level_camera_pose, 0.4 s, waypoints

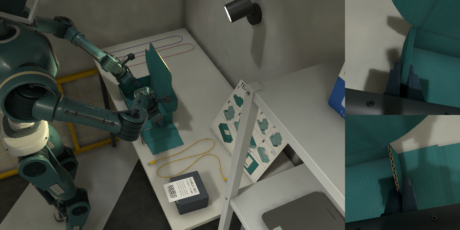R -50 1235 1095, 31 94 15, 41 0 -91, 3. L -162 1215 1328, 55 80 25, 42 0 -91, 9. Base. Camera 2072, 0 73 68, 100 0 0
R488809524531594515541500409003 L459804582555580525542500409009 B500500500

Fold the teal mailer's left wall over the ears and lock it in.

R487812523530594515543500410004 L460805582555579527543501410004
